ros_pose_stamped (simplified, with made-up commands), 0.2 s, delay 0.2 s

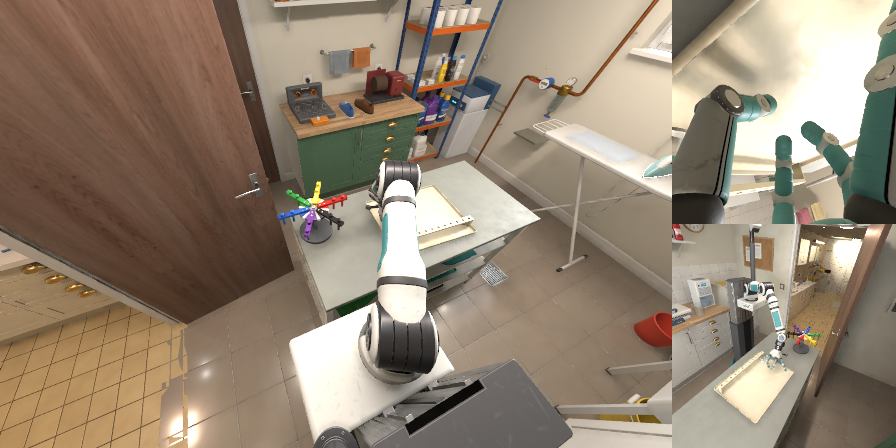R 602 -421 42, -3 -49 -87, -2 -87 49, 34, tips 0 -25 146, 110 -35 132, 15 21 147, -15 20 147, -113 -36 129. Base. Camera 13 155 933, 58 -24 -78, -39 -92 0
pose: {position: {x: 0.6016, y: -0.4211, z: 0.0421}, orientation: {x: 0.967, y: -0.013, z: -0.011, w: 0.254}}
gripper: {position: 0.0344}
thumb: {thumb_x: 0.0000, thumb_y: -0.0247, thumb_z: 0.1464}
index: {index_x: 0.1098, index_y: -0.0353, index_z: 0.1321}
middle: {middle_x: 0.0151, middle_y: 0.0208, middle_z: 0.1468}
ring: {ring_x: -0.0150, ring_y: 0.0202, ring_z: 0.1466}
little: {little_x: -0.1130, little_y: -0.0360, little_z: 0.1290}
base: {forward: 0.0000, left: 0.0000, turn_left: 0.000}

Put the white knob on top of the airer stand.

pose: {position: {x: 0.6429, y: -0.4350, z: 0.0411}, orientation: {x: 0.967, y: -0.014, z: -0.008, w: 0.256}}
gripper: {position: 0.0341}
thumb: {thumb_x: 0.0000, thumb_y: -0.0255, thumb_z: 0.1465}
index: {index_x: 0.1127, index_y: -0.0364, index_z: 0.1289}
middle: {middle_x: 0.0151, middle_y: 0.0208, middle_z: 0.1471}
ring: {ring_x: -0.0149, ring_y: 0.0202, ring_z: 0.1466}
little: {little_x: -0.1151, little_y: -0.0377, little_z: 0.1265}
base: {forward: 0.0000, left: -0.0002, turn_left: 0.000}
